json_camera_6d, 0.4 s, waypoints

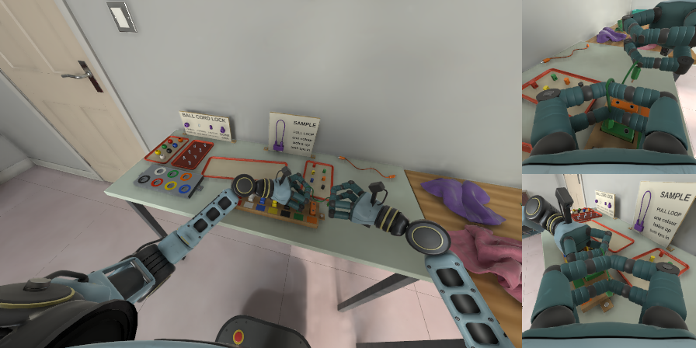R 198 56 510, -66 -33 67, 73 -48 48, 0, tips 19 -3 109, 19 6 111, -19 5 110, -19 -6 110. L 159 61 560, 97 12 23, 8 71 -70, 0, tips 19 4 107, 19 -6 108, -19 -5 108, -19 5 108. Base. Camera 513, 0 -71 -71
{"right": {"position": [0.198, 0.056, 0.510], "rotation": [-0.166, -0.809, -0.563, 0.731, -0.485, 0.481], "gripper": 0.000, "thumb": [0.019, -0.003, 0.109], "index": [0.019, 0.006, 0.111], "middle": [-0.019, 0.005, 0.110], "ring": [-0.019, -0.006, 0.110]}, "left": {"position": [0.159, 0.061, 0.560], "rotation": [0.248, -0.692, -0.678, 0.079, 0.712, -0.698], "gripper": 0.000, "thumb": [0.019, 0.004, 0.107], "index": [0.019, -0.006, 0.108], "middle": [-0.019, -0.005, 0.108], "ring": [-0.019, 0.005, 0.108]}, "base": [0.000, 0.000, 0.000]}

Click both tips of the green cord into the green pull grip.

{"right": {"position": [0.198, 0.055, 0.512], "rotation": [-0.166, -0.810, -0.562, 0.731, -0.484, 0.482], "gripper": 0.000, "thumb": [0.019, 0.011, 0.096], "index": [0.019, -0.016, 0.088], "middle": [-0.019, -0.015, 0.089], "ring": [-0.019, 0.015, 0.089]}, "left": {"position": [0.159, 0.059, 0.558], "rotation": [0.244, -0.695, -0.676, 0.078, 0.709, -0.701], "gripper": 0.016, "thumb": [0.019, 0.017, 0.109], "index": [0.019, -0.018, 0.109], "middle": [-0.019, -0.018, 0.109], "ring": [-0.019, 0.018, 0.109]}, "base": [0.000, 0.000, 0.000]}
